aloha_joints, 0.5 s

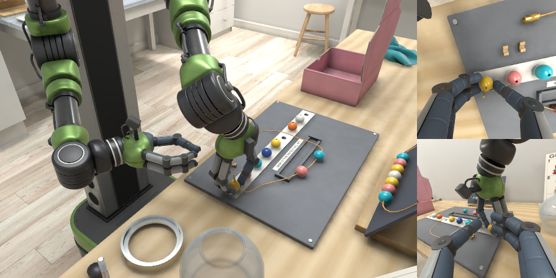R joints 33 -15 91 87 -100 -15, 464 -195 85, 88 47 0, 47 -88 0, 14, tips 0 -16 146, 12 15 146, -12 15 146. L joints -45 48 30 -35 -97 -61, 551 -159 25, 0 0 -100, 31 95 0, 17, tips 0 18 145, 12 -16 146, -12 -15 147. Torso joints 648. Base. Camera 824 -615 523, -49 65 -59, 80 60 0
[-0.784, 0.840, 0.520, -0.618, -1.694, -1.071, 0.13, 0.000, 0.018, 0.145, 0.012, -0.016, 0.146, -0.012, -0.015, 0.147, 0.572, -0.267, 1.585, 1.523, -1.753, -0.254, 0.11, 0.000, -0.016, 0.146, 0.012, 0.015, 0.146, -0.012, 0.015, 0.146, 0.648, 0.000, 0.000, 0.000]

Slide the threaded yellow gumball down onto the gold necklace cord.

[-0.784, 0.783, 0.744, -0.637, -1.829, -1.171, 0.01, 0.000, 0.014, 0.144, 0.012, -0.015, 0.146, -0.012, -0.012, 0.146, 0.572, -0.267, 1.585, 1.523, -1.753, -0.254, 0.12, 0.000, -0.016, 0.145, 0.012, 0.016, 0.146, -0.012, 0.015, 0.146, 0.648, 0.000, 0.000, 0.000]
